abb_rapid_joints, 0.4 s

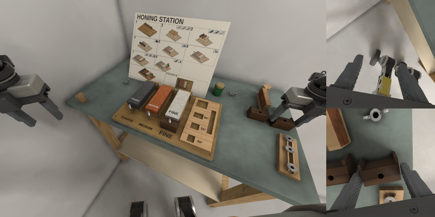R joints 90 94 -94 109 -91 87 -140, 332 -463 36, 0 0 -100, -42 -91 1, 65. L joints 124 74 -116 123 -79 91 -119, 350 309 112, 0 0 -100, 26 -97 0, 58. Torso joints 392. Base. Head -5 48. Camera 118 -7 382, 66 -6 -75, -9 -100 0
T_ROB_R: MoveAbsJ [90.2,93.7,-94.1,109.3,-91.5,86.6,-139.5], vmax, fine, tool0;
T_ROB_R: g_MoveTo 64.8;
T_ROB_L: MoveAbsJ [123.9,74.2,-116.2,122.5,-79.2,90.7,-118.8], vmax, fine, tool0;
T_ROB_L: g_MoveTo 57.6;
Set_torso [391.5];
Set_base [0.0,0.0,0.0];
Set_head [-5.0,48.3];

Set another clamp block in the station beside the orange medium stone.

T_ROB_R: MoveAbsJ [88.9,93.5,-95.1,109.0,-92.2,84.3,-139.5], vmax, fine, tool0;
